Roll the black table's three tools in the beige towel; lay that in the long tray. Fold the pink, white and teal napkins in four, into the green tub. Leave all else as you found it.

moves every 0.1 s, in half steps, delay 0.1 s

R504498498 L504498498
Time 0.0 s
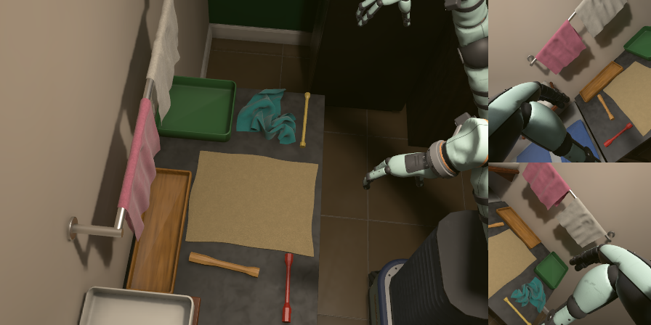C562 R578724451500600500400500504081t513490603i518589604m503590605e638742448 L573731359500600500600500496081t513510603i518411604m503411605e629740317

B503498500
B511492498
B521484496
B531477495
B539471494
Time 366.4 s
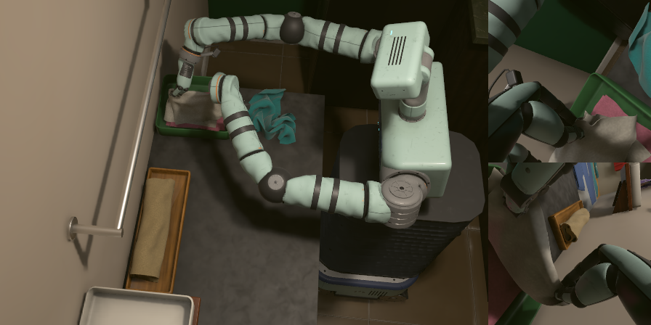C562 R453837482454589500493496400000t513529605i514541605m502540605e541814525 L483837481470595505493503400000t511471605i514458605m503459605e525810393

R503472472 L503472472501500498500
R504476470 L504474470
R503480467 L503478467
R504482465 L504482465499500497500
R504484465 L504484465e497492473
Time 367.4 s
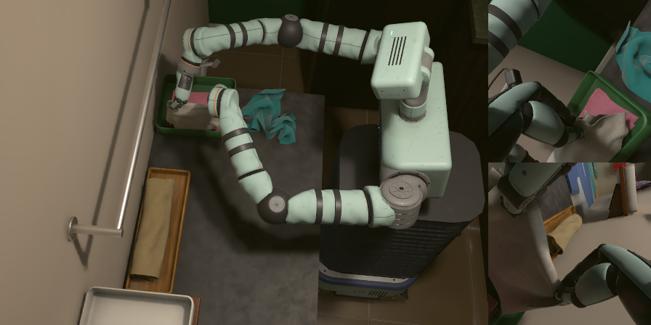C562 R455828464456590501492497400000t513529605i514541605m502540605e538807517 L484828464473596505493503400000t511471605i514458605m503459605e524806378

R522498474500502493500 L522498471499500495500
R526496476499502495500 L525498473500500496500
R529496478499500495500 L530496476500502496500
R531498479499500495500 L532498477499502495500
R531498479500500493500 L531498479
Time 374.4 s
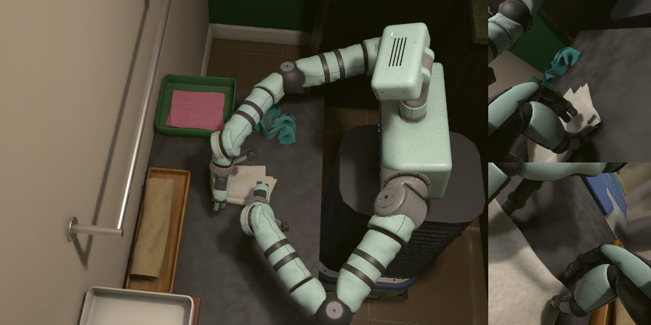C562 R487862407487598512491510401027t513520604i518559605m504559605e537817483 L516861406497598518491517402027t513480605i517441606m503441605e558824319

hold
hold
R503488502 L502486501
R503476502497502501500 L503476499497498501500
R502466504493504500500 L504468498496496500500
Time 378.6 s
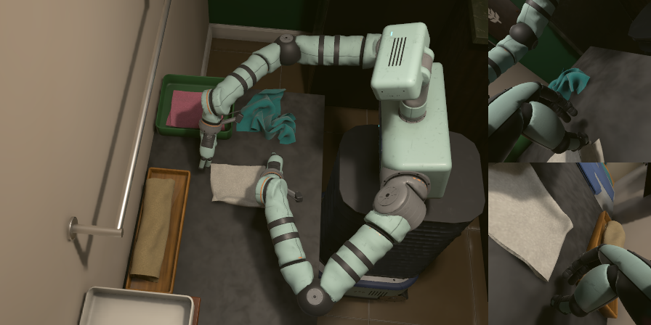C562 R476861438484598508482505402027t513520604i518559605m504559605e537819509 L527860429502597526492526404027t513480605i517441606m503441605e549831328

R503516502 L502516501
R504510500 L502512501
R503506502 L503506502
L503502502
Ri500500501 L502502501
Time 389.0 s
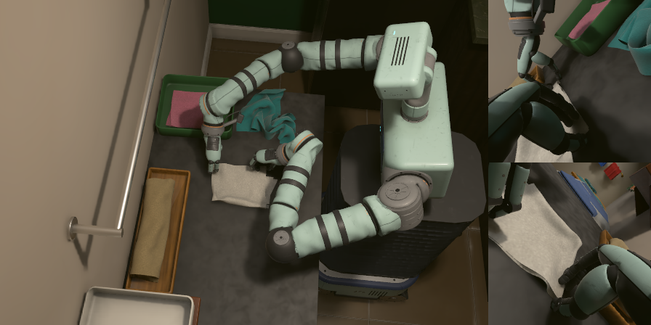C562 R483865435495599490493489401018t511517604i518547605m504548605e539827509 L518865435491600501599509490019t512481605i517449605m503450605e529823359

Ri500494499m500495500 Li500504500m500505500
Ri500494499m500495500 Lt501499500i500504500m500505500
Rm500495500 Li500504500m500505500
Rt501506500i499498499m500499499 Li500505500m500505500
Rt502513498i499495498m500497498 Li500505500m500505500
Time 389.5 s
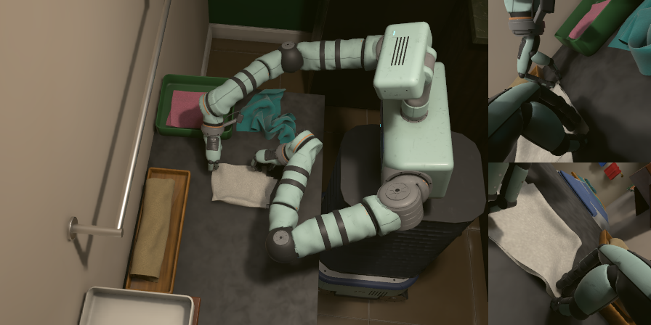C562 R482865434495599490493489401010t512517604i518539604m504540606e539827509 L518865435491600501599510490013t512481604i518455605m503457605e529823359

Rt502519496i499493497m500496497 Li500505499m500504500
Rt502520496i499493497m500495498 Lt501497500i500501499m500501499
Rm500496498 Lt502489498i500505498m500503498
Rt502511497m500497499 Lt502483497i499507497m501504498
Rt502512497i498494497 Lt502479495i499508496m501505498
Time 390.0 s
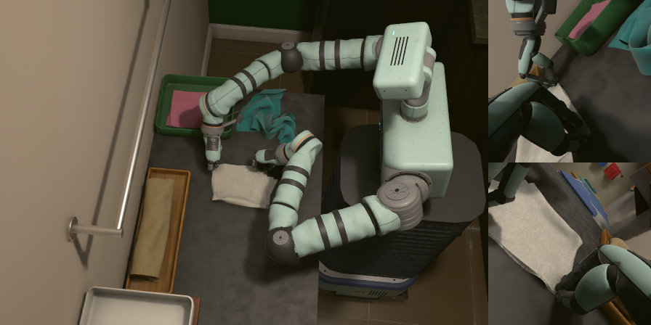C562 R482866435495599489493489401000t512529603i518534603m504535603e539828509 L518865435491600501599509490006t512481604i517462604m503462604e529823359

hold
Lt502487496
Rt502512496 Lt502487496m500502499
Li500505497
Lt502486496
hold
R501502498 L499504497
R501500498503500499500 L499500497501500498500
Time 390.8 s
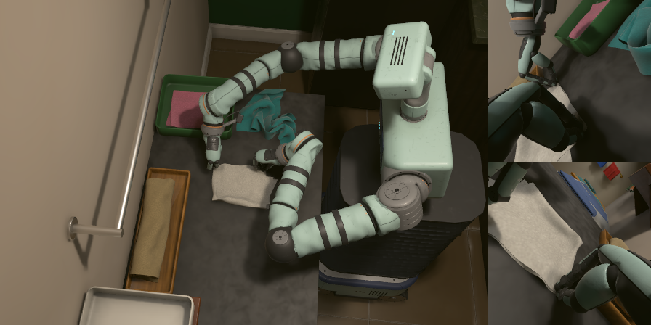C562 R482866435495599489493489401000t512530603i519534603m503535603e539828509 L518865435490599501599510490000t512472603i516466602m504466603e529824359

R499496497m501497499 L498496496499500497500
R502490497503500499500 L499492497499498497500
R504486498504500500500 L501488498500498496500
R504484500504500500500i497495497 L504486498499500495500i500505497
R505486499507500500500 L504486498498500492500
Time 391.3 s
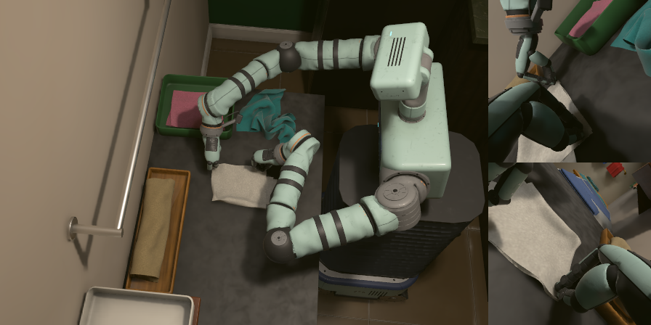C562 R482864434496600493492492401000t512531603i519534603m504536604e538826508 L517864434494600501599506491000t511472603i516467602m504466603e528822359

R504488498510500499500 L500488500499500490500i500506497
R502492497510500499500 L498492499501500491500t503487496
R502494497507500500500 L499496497500500493500i499504498m499499499
R504498498504500500500i498497498m500498498
Rt503506498i499502500m500502499 L502496501t502488496
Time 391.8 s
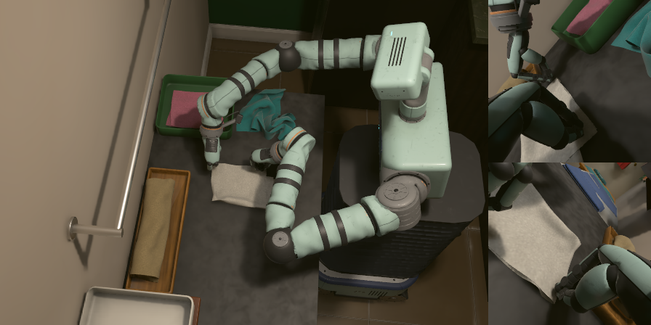C562 R482862434497600500492500400000t511531603i518533602m504536604e537822506 L517862434501600500600499491000t512469603i517464603m504464604e528820358

Rt501498501i499506503m500505501 Lt501498499i500499500m500497500
Ri499505502m500504501 Lt501502500i500498500m500497501
Ri500502501 Li500498500
Rt501498501i500504501m500504501 Lt501503500i500496501m500495501
Rt501493501i500512502m500512501 Lt500508501i501487503m500487502
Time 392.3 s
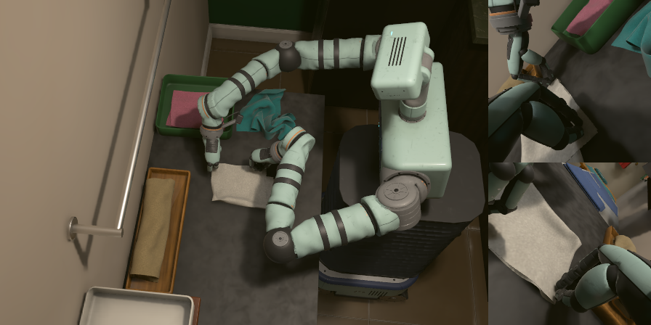C562 R482862434496600500492500400000t512529604i518540605m504540605e537822506 L517862434501600500600499491000t512470603i518460604m503460604e528819358

Rt501489501i500520501m500519501 Lt500513501i500483501m500481501
Rt500489500i500519501m500514500 Li500482500m500486500
Ri500514499m500512500 Li499487499m500488500
Ri500508499
hold
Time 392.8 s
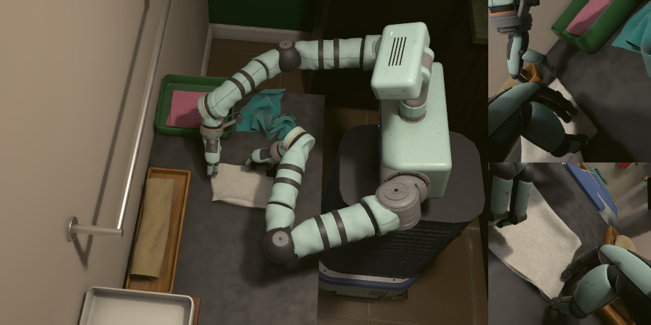C562 R482863434496600500492500400030t512517604i518560606m504560606e537822506 L517862434501600500600499491031t512483604i518439605m503440605e528819358

Li500499500
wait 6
R503496499
hold
hold
R504500500
R504502500 L503500499
R503504502 L503504499
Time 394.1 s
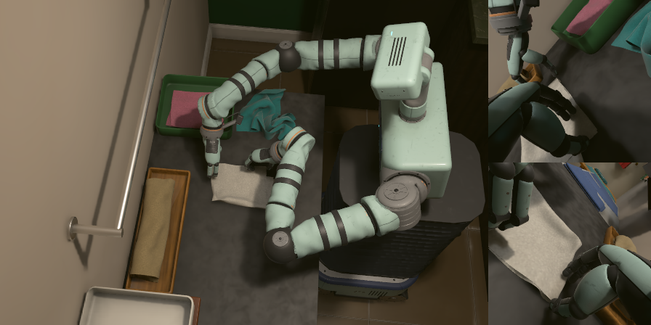C562 R482863433496600500492500400034t512516604i518563606m503562606e537822505 L517862434501600500600499491034t512484604i518438605m503437605e528819358

R503506499 L503508499
R503506499 L503508499
R504506500 L503506499
R503506502 L503506502
R502504501 L503504502
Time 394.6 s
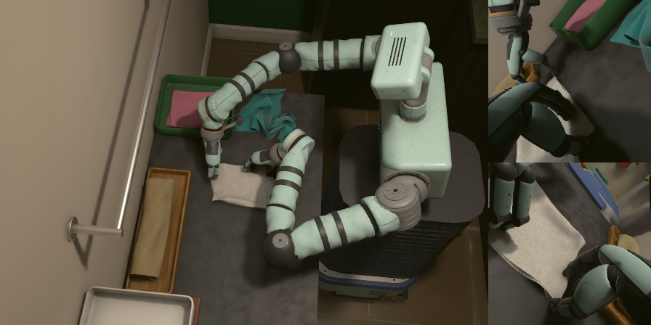C562 R483865433496600500493500400034t512516604i518563606m503562606e537823505 L517865433501600500600499491034t512484604i518438605m503437605e529821357

R503502499 L503502499
R502504501 L503504499
hold
hold
R502504501i500499500m500499500
Rt500505501i500495500m500494500 Lt500496500i500504500m500505500
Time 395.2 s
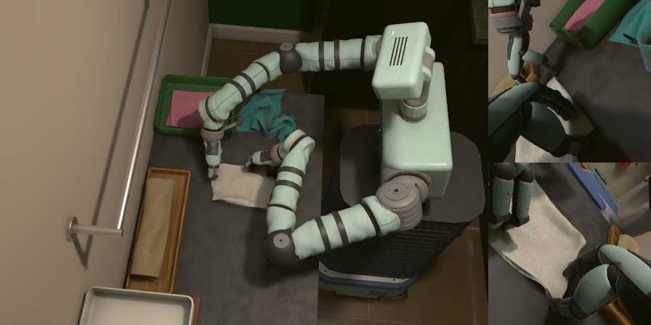C562 R483866433496600500492499400034t512516604i518562605m503562606e538824505 L517865433501600500600499491034t512484604i518437605m503437605e529822357

Ri500495500
Rt500505500i500495500m500494500 Lt500496500i500504500m500505500
Rt500506500i500494500m500494500 Lt500497500i500504500m500505500
Rt500506500i500494500m500494500 Lt500497500i500504500m500505500
Rt500505500i500494500m500494500 Lt500497500i500504500m500505500
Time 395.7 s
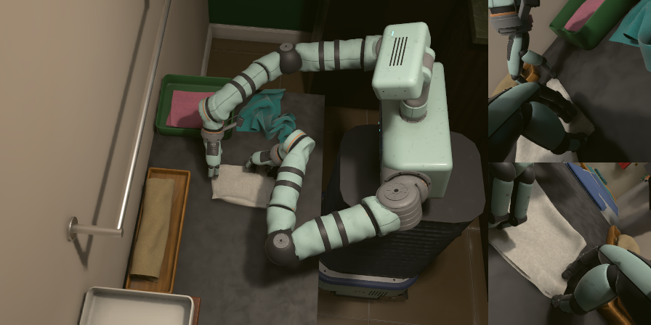C562 R483865433496600500493499400022t512522605i518557606m504554606e537824505 L517865433501600500600499491024t513479604i518442605m503443605e529822357

Rt500506500i500494500m500494500 Lt500497500i500504500m500505500
Rt500506500i500494500m500494500 Lt500497500i500504500m500505500
Rt500506499i500493499m500494499 Lt500497500i500504500m500503500
Rt500507499m500493499 Lt500497500i500504500m500499500
Rt500507499i500499499m500494499 Lt500497500i500504500m500499500
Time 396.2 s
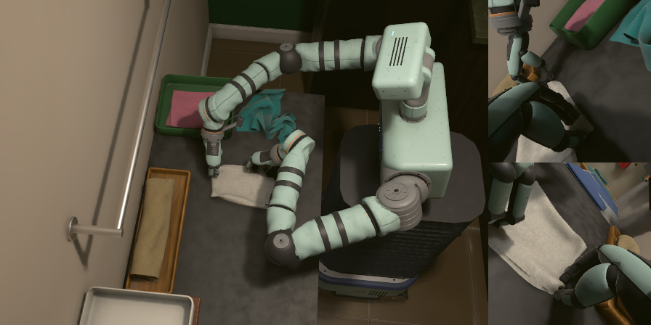C562 R483865433496600500493499400007t513529605i518550606m503545606e537824505 L517865433501600500600499491016t513475604i518447605m503446605e529822357

Rt500505500i500501500m500495500 Lt500496500i500504500
Rt500504500m500496500 Lt500496500i500505500
Rt500505500m500497500 Lt500496500i500499500
Rt500505500 Lt500496500i500499500
Rt500506499i500501500 Lt500496500
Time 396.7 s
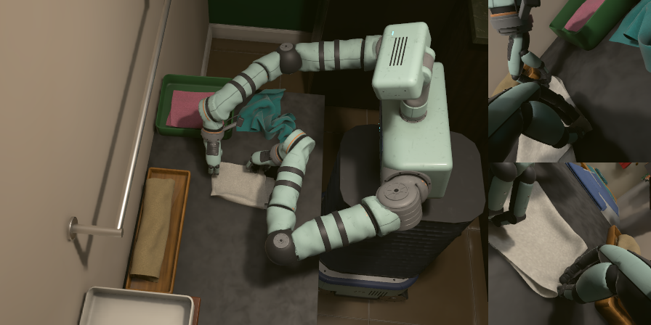C562 R483866433496600500493500400000t513534605i518550605m503540606e537824505 L517865433501600500600499491011t513471604i517449605m503446605e529822357

Rt500506498i500498499m500497498 Lt500496500
Rt501512495i500494498m501495497 Lt499496500
Rt502517493i499490497m501493497 Lt499496500
Rt502517492i499491497m501493496 Lt500496500
Rm500494497 Lt500495500
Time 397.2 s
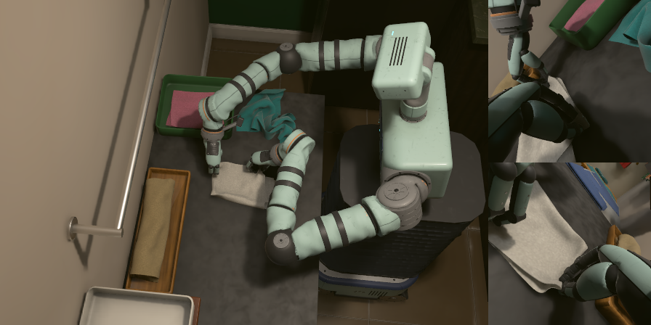C562 R483866433496600500493500400000t513537605i518548604m504538605e537824505 L517865433501600500600499491006t513466605i517449605m503445605e529822357

Lt500495500
Rt502517493 Lt500494499
Lt500493497i500505499m500503499
Lt501486495i500510497m500506498
Lt502482493i500513496m500508498
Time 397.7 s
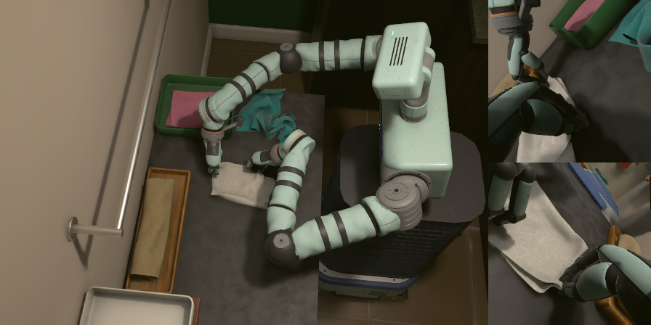C562 R483866433496600500493500400000t513537604i518548604m503536604e537824505 L517865433501600500600499491002t513462605i517449605m503446605e529822357

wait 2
Li499513496
Lt502482493
Lm501506498
R500500500 L503502499i499513495
R500496500 L503498499
